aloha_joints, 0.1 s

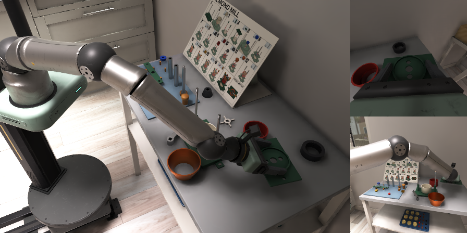R joints 10 69 6 54 83 32 71, 891 15 91, 75 47 -47, 53 -85 0, 92. Torso joints 491. Camera 821 -591 806, -26 66 -71, 93 36 -1
[0.180, 1.208, 0.107, 0.948, 1.452, 0.556, 1.236, 0.83, 0.491]

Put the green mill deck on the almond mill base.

[0.196, 1.078, 0.122, 1.090, 1.448, 0.569, 1.218, 0.74, 0.491]
